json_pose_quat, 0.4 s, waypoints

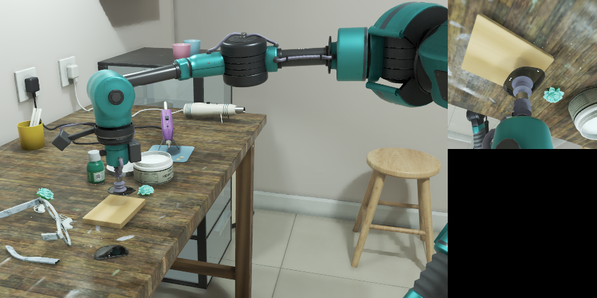R 588 -362 37, 0 0 -100, -2 -100 0, 0. Camera 807 425 406, -46 -82 -34, -87 49 0
{"arm": {"position": [0.588, -0.362, 0.037], "rotation": [0.001, -1.000, 0.009, 0.001], "gripper": 0.000}}

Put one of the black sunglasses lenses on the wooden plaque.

{"arm": {"position": [0.589, -0.362, 0.027], "rotation": [-0.001, -1.000, 0.010, 0.001]}}
